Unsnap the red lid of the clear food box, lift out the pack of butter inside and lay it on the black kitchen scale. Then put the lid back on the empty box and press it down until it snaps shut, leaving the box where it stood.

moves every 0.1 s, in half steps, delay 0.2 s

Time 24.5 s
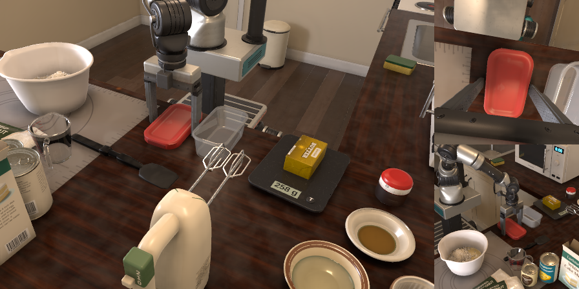C536 R481635451500600500591500458111e451512516

hold
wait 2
R500474500
R502446499
R505414496e515470539
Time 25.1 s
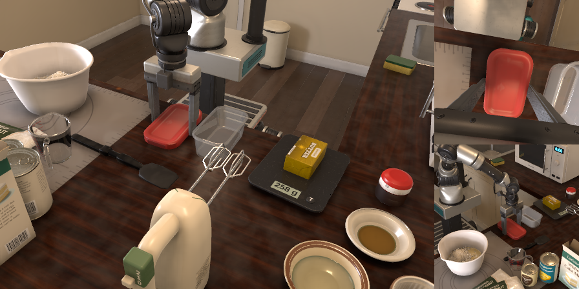C536 R481635451500600500591500458097e451512516

R511398495e520468542
R513408494
R511426495
R508456498
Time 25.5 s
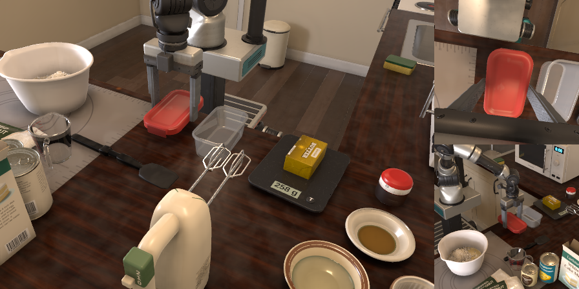C536 R482622450500600499591500457097e454508521

hold
hold
hold
hold
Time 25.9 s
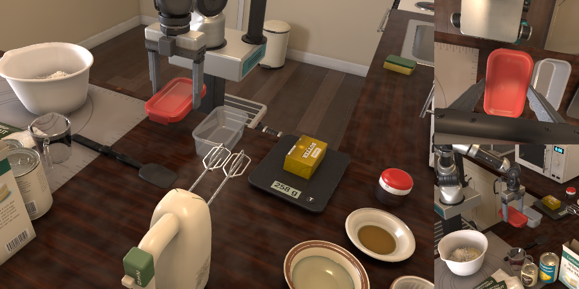C536 R483614450500600500591500457097e456505524

R518500491499500498500
R538498479500500494500
R567496463499500490500
R586496451498500486500e502526446
R600496448498502484500e504530439
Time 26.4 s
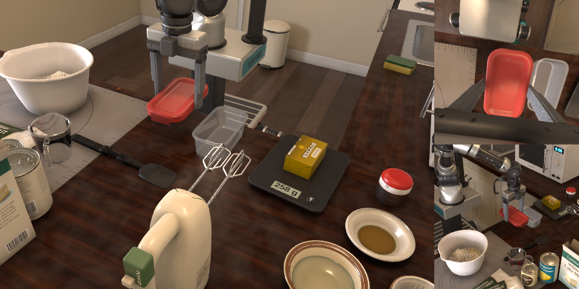C536 R486614449501600500591499458097e456505523

R600498448498502484500e506532438
R587502455498502486500
R567510465499500488500
R541520476
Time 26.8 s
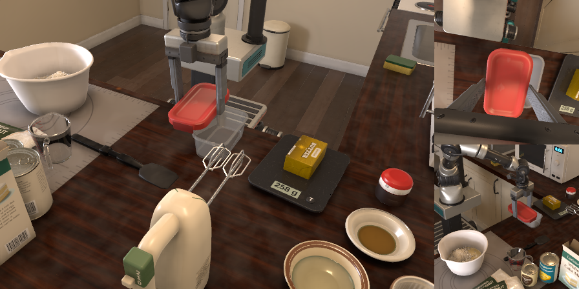C536 R500614441509600499590492457097e457510514

R522526488
R509526495
R502524499
R505516503
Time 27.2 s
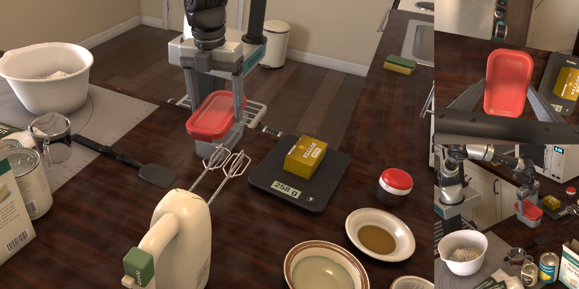C536 R509616436514599499589487457097e458513508

R509508504
R512504505498502501500
R510502506497502503500
R510504506493502504500
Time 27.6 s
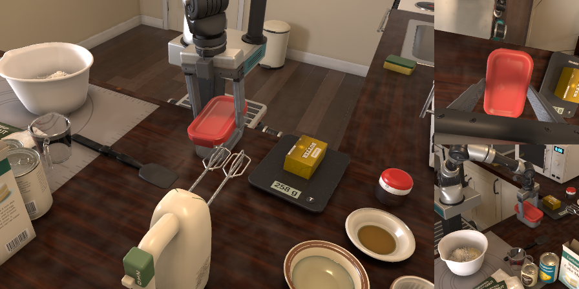C536 R510619436514599499589487457097e458514507

R507506504489500505500
R507510504488500508500
R507510502490500509500
R506510500495500512500
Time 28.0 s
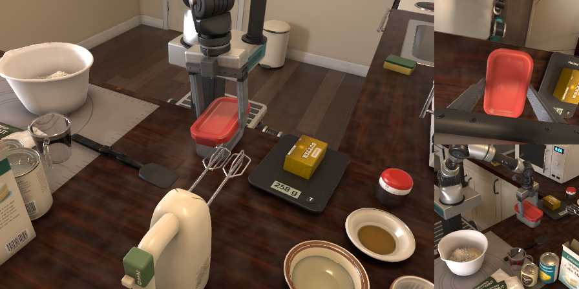C536 R511620437512599496589487457097e460512508

R506508500502500514500
R504508499505500517500
R502506499507500517500
R502506499
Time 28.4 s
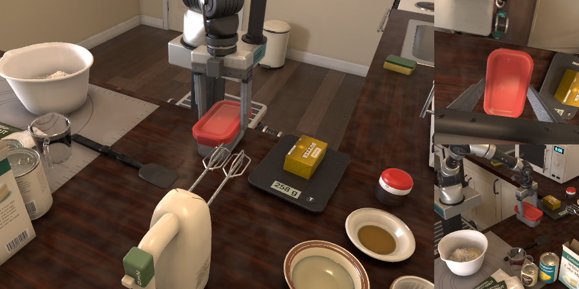C536 R512621437506599492590491457097e464510508

hold
R500504500
R500502500501500502500
hold
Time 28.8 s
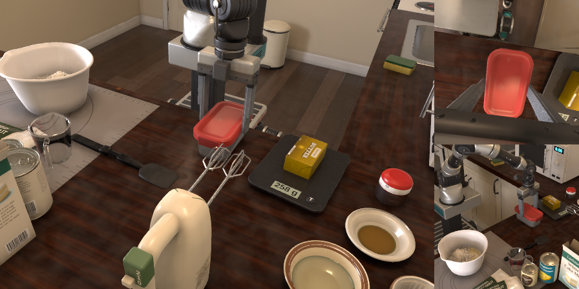C536 R513622437499600495590499457097e468510505

hold
hold
R500504500
R500508500e492508494
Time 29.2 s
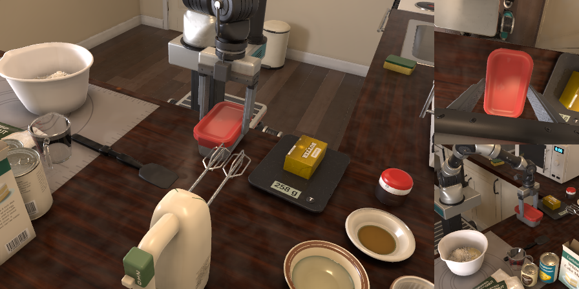C536 R513623437498600495590500457097e469510504

R500512500e492510492
R500516500e493510491
R500518500
R500522500
R500522500
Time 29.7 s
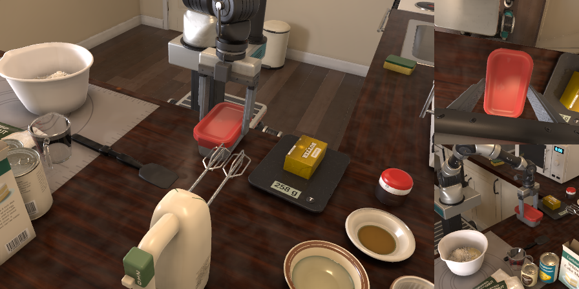C536 R513623437498600494590500457097e468511504

R500524500
hold
hold
hold
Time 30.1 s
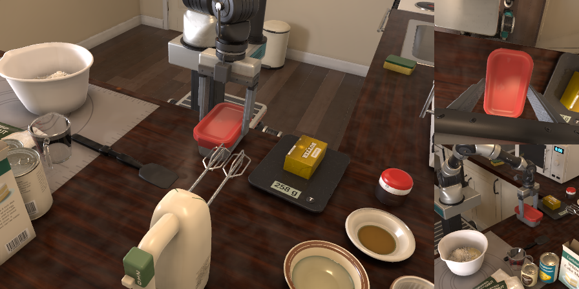C536 R512624437498600494590500457098e468511504

hold
R500506500
R500496500501500498519
R500492500
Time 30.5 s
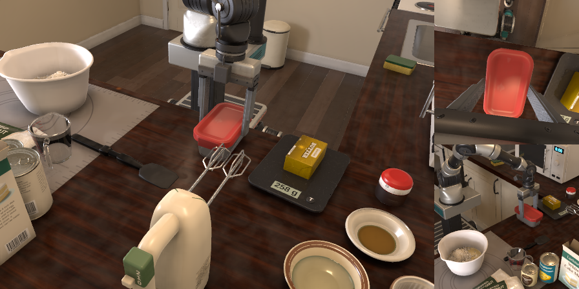C536 R512624437498600494590500457097e468511503

hold
hold
R500494500
R500480500
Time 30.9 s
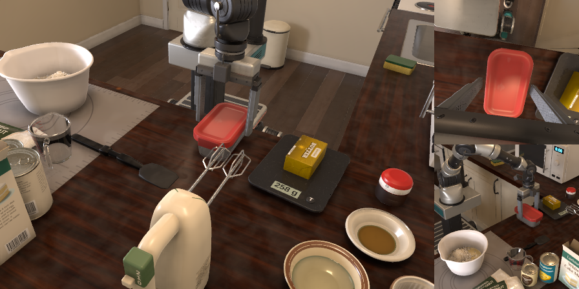C536 R512623437498600495590499457116e468511504

R502458501500500500510
R504428505
R507404510e510466545
R509396518e512462551
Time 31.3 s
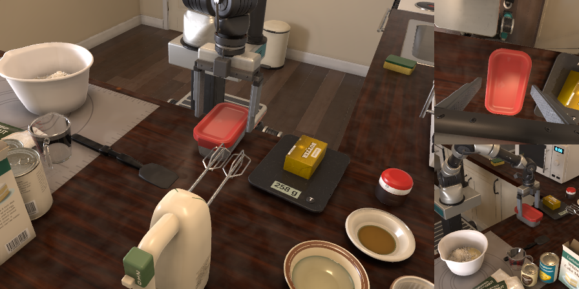C536 R513619437499600495590499457127e468510505

R511402524e514466550
R510424522e513472540
R507446519e510482530
R505470511e507490517
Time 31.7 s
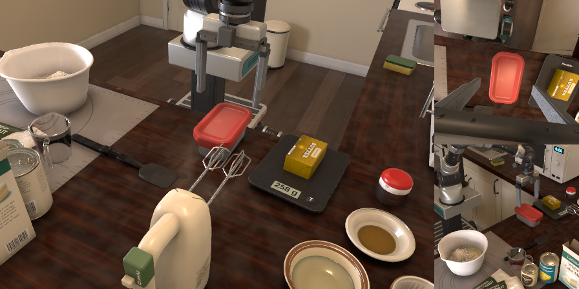C536 R514603440499600495590499457126e470504513

Re504496507
hold
R500498500
hold
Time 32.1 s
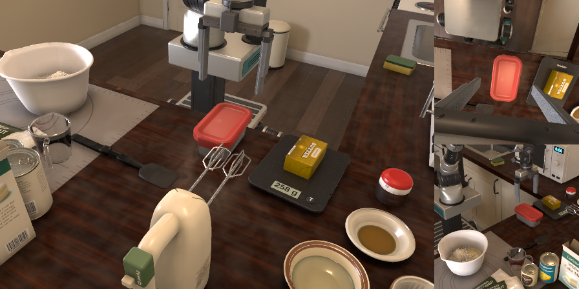C536 R515598442499600495590499457126e471502517

hold
hold
hold
hold
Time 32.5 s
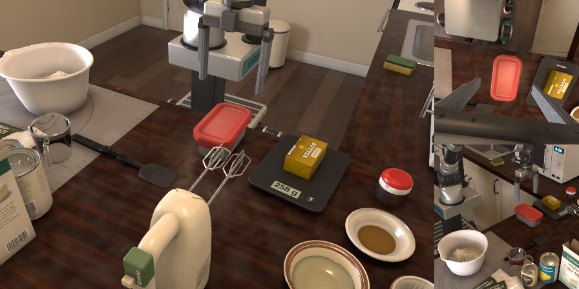C536 R515598442499600495590499457126e471502517

hold
hold
hold
hold
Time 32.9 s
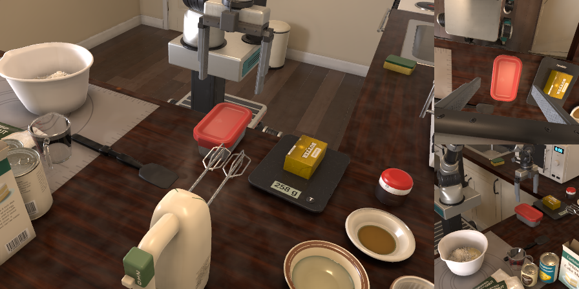C536 R515598442499600495590499457126e471502517

done
